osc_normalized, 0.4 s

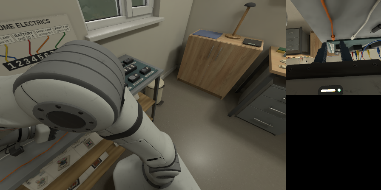R 338 298 847, 36 -68 -64, 88 47 0, 30. Base. Camera -3 117 1245, 63 -29 -71, -42 -91 0

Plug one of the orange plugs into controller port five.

[0.109, -0.199, -0.130, -0.005, -0.002, -0.013, 0.45, 0.000, 0.000, 0.000]
